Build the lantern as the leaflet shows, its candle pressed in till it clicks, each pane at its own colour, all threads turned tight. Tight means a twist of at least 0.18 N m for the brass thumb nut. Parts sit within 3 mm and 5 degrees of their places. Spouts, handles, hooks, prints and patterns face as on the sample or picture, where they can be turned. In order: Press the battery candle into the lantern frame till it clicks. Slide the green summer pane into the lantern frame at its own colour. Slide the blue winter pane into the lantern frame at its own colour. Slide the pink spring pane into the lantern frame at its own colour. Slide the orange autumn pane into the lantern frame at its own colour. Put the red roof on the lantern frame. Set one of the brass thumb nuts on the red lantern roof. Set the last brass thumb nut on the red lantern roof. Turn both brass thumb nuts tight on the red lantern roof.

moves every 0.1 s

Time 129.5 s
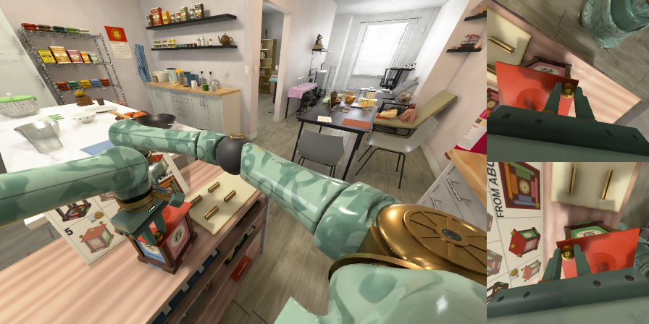C533 R422599344500600500596500472024e492548328 L441599307500600500468500405025e412529243 E455533

R500499499500535500500 L500500499500536500500
R500499499500546500500 L500500499500546500500
R500499499501552500500 L500500499500551500500
R500499500501553500500 L500500500500553500500
R500499500500553500500 L501500500500553501500
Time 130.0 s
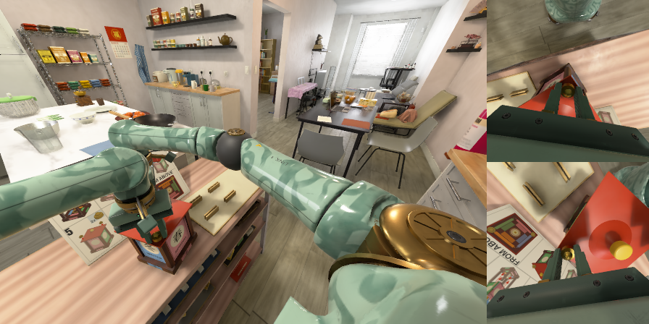C533 R422599344500600500540500408024e492545328 L441599308500600500407500464025e409537243 E455533

R500498500501554500500e500489500 L501500499500554501500
R500498500501554500500 L501500499500554500500
R500498500500553500500 L501500499500553500500
R500498500501554500500 L501500499500553500500
R500498501501553500500 L501500499500553500500
